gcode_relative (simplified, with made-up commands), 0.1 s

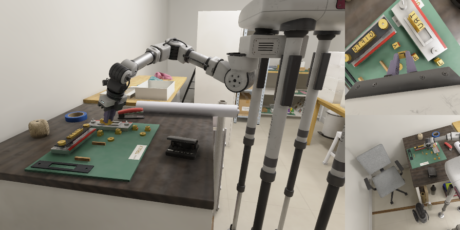R 800 116 90, 37 -19 -91, -45 -89 0, 17. Base. Camera 436 917 404, 10 -94 -33, -99 -11 1

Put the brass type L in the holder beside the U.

G91 G1 X2.4 Y-20.6 Z-0.5 A-0.2 B0.1 C5.6 S0.2
